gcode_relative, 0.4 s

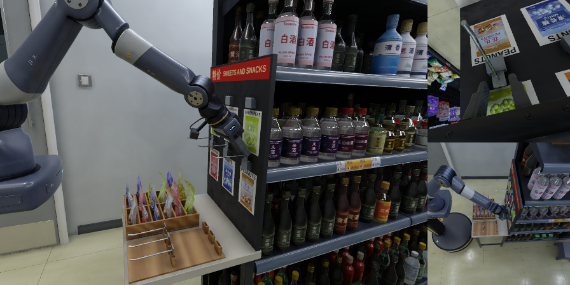R 708 -166 1027, 64 1 -77, -1 100 1, 34. Camera 370 -758 1203, 37 90 -22, 93 -37 3

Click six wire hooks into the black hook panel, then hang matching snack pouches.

G91 G1 X-3.7 Y-0.5 Z3.5
